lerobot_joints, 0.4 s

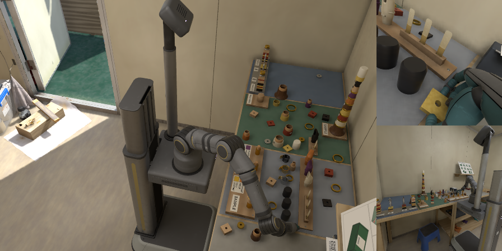R joints 29 53 -15 76 65 61 -81, 532 -204 -2, -8 36 -93, 98 22 0, 21, tips 14 16 91, 14 62 91, 5 36 62. Torso joints 460. Base. Camera 316 -1014 1318, -17 69 -70, 97 25 1
{"j1.pos": 28.6, "j2.pos": 53.5, "j3.pos": -15.0, "j4.pos": 75.7, "j5.pos": 65.4, "j6.pos": 60.7, "j7.pos": -81.2, "grip.pos": 26, "thumb_x.pos": 13.9, "thumb_y.pos": 15.7, "thumb_z.pos": 91.0, "index_x.pos": 13.7, "index_y.pos": 61.5, "index_z.pos": 91.5, "middle_x.pos": 5.5, "middle_y.pos": 36.3, "middle_z.pos": 62.0, "t1.pos": 460.4, "forward.pos": 0.0, "left.pos": 0.0, "turn_left.pos": 0.0}

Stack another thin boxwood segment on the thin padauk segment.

{"j1.pos": 28.4, "j2.pos": 52.5, "j3.pos": -15.2, "j4.pos": 76.2, "j5.pos": 65.0, "j6.pos": 61.1, "j7.pos": -80.6, "grip.pos": 6, "thumb_x.pos": 14.1, "thumb_y.pos": 22.3, "thumb_z.pos": 88.6, "index_x.pos": 14.8, "index_y.pos": 54.1, "index_z.pos": 89.0, "middle_x.pos": 5.5, "middle_y.pos": 36.3, "middle_z.pos": 59.0, "t1.pos": 460.2, "forward.pos": 0.1, "left.pos": -0.2, "turn_left.pos": 0.0}
